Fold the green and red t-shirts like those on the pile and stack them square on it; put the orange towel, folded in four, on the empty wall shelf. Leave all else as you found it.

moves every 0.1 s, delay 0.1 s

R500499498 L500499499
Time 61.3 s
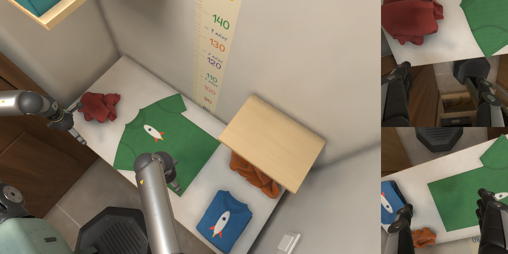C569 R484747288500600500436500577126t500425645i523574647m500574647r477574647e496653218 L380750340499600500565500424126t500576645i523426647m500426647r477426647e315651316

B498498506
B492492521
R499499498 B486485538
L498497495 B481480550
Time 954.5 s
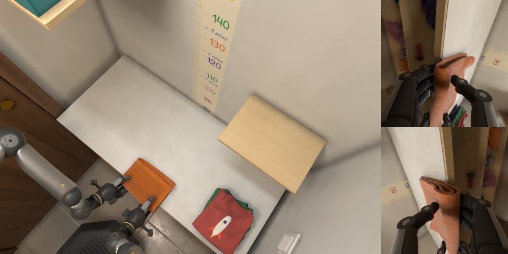C569 R462790267541561568458579454020t500480644i523518646m500518646r477518646e493692193 L432790290556561556535422551020t500520644i523482646m500482646r477482647e354694306

Rt500513495i500493498m500493498r500493498
Rt500514495i500492498m500492498r500492498 Lt500491497i500505499m500506499r500505499
Ri500494498r500494498 Lt500492497i500504499m500507499r500504499
Rt500509497i500495499m500494499r500495499 Lt500492497r500504499
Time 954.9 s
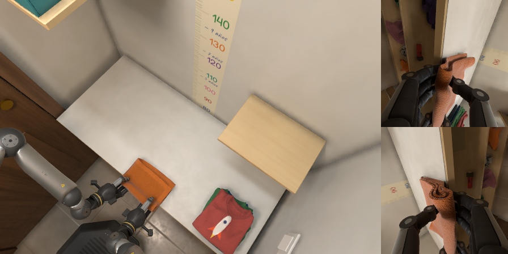C569 R462790267541561568458578454010t500487642i523513645m500515645r477513645e493692193 L432790290556561556535422551009t500512642i523489645m500485645r477488645e354694306

Rt500509497m500493499 Lt500491497i500503499r500504499
Rm500493498r500496499 Lm500507498r500504499
Rt500510496i500496499m500492498r500495499 Li500503499
Lt500490496m500508498r500504499
hold
Rt500511496i500496499 Lr500505499
Li500504500
Rm500492498
Rt500511495m500491497r500495498 Li500504499m500508497
Ri500496499 Lt500489495m500509497r500505498
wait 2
R499497499 L499497500
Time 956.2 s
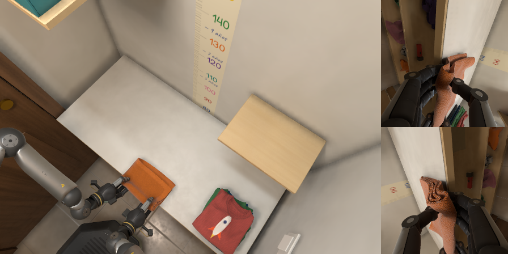C569 R462790267541561568458578454008t500488644i523509645m500514646r477510645e493692193 L432790290556561556535422551008t500512643i523492645m500487646r477490645e354694306

R499491499i500496498e500492500 L499491500e499493500
R500484499e499484501 L499484500e500485500
R500478499e500480499 L499478499e500480500
R499475498r500495498e502481495 L498475499e497481501
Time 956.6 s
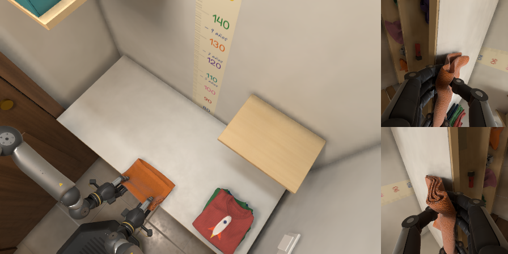C569 R462785267541561568458579454008t500488644i523508645m500514646r477510645e493689193 L432785290556561556535422551008t500512643i523492645m500487646r477490645e354691307

R500477499e502482496 L499477500e497482501
R500480499e501484498 L499481500e499483500
R500482499e500484499 L499482499e500483500
R500483499e499484500 L499482499e502482499
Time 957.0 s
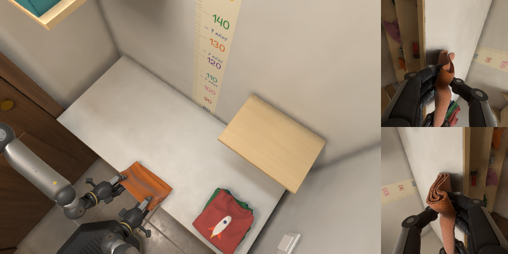C569 R462775267541561568458578454008t500488644i523508645m500514646r477510645e494680192 L432775290556561556535422551008t500512643i523492645m500487646r477490645e353683307

R499482499e500484500 L499482499e501482499
R499479499e500482499 L499479500e500481500
R500481499e500483499 L499481500e500482500
R500482499e500484499 L499481500e501482499
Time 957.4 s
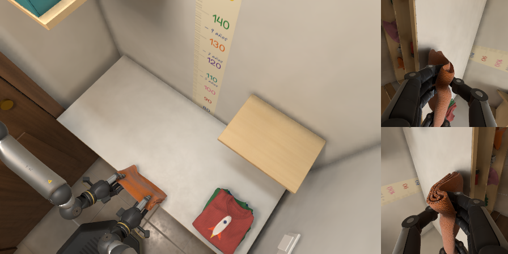C569 R462767267541561568458578454008t500488644i523508645m500514646r477510645e494672192 L432767290556561556535422551008t500512643i523492645m500487646r477490645e353675307

R500484499e499485500 L499484499e502483499
R499482499e500483500 L499482499e501482499
R499481499e500483500 L499481499e501482500
R499482499e500485499 L499482500e501483500
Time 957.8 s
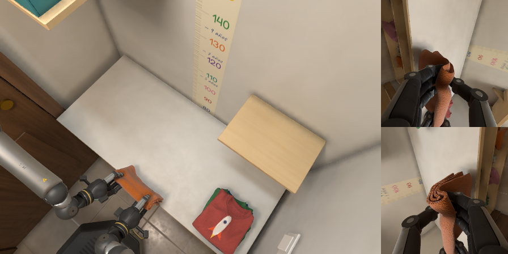C569 R462759267541561567458578454008t500488644i523508645m500514646r477510645e494664192 L432759290556561556535422551008t500512643i523492645m500487646r477490645e353667307

R500486499e499487500 L499486499e502485499
R500491499e497489503 L499492499e505486497
Le505492498
L499499500
